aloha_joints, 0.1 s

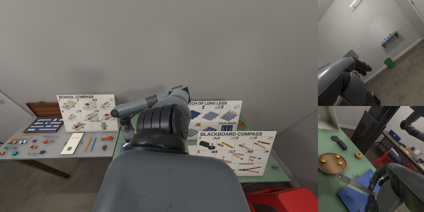R joints -28 64 1 111 98 -85 -110, 256 -400 100, -1 4 -100, -40 91 4, 1, tips 17 33 107, 25 55 109, 6 45 63, -14 43 56. L joints -22 28 -2 126 -7 -47 35, 498 383 239, 39 15 -91, -89 -19 -42, 96, tips 17 13 122, 29 -106 123, 6 -107 125, -18 -107 121. Torso joints 785. Base. Head -85 45. Camera 58 -81 762, 6 -70 -71, -100 -9 0
[-0.378, 0.495, -0.036, 2.199, -0.121, -0.819, 0.605, 1.00, 0.017, 0.013, 0.122, 0.029, -0.106, 0.123, 0.006, -0.107, 0.125, -0.018, -0.107, 0.121, -0.492, 1.122, 0.024, 1.941, 1.702, -1.491, -1.925, 0.01, 0.017, 0.033, 0.107, 0.025, 0.055, 0.109, 0.006, 0.045, 0.063, -0.014, 0.043, 0.056, 0.785, 0.000, 0.000, 0.000, -1.482, 0.788]

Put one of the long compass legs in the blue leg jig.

[-0.378, 0.494, -0.036, 2.197, -0.121, -0.817, 0.605, 1.00, 0.017, 0.013, 0.122, 0.029, -0.106, 0.124, 0.006, -0.107, 0.125, -0.018, -0.107, 0.121, -0.395, 1.157, -0.123, 1.957, 1.677, -1.558, -2.058, 0.00, 0.019, 0.042, 0.103, 0.024, 0.046, 0.103, 0.006, 0.045, 0.063, -0.013, 0.042, 0.056, 0.785, 0.000, 0.000, 0.000, -1.481, 0.788]
